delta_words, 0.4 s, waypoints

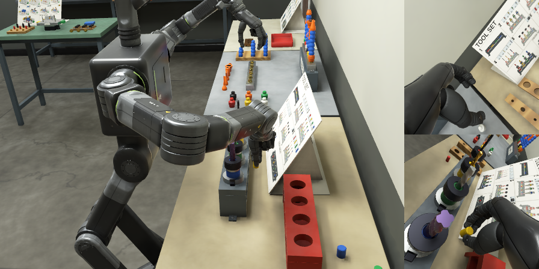R 121 687 1130, 0 100 -1, 15 1 99, 8, tips 15 33 124, 24 57 125, 7 54 125, -10 41 57, -21 41 52. L 163 491 1686, 0 100 0, -88 0 47, 57, tips 15 -11 124, 24 -83 126, 6 -83 125, -10 -40 66, -22 -40 59. Base. Camera 832, -3 46 89, 100 7 0

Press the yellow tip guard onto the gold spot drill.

R left 19 up 72 away 74 tipaway 0 close 8t501514496i498491497m499494497r499501499l500501499 L right 0 open 1t500501500i500499500r500500500l500500500 B500500500
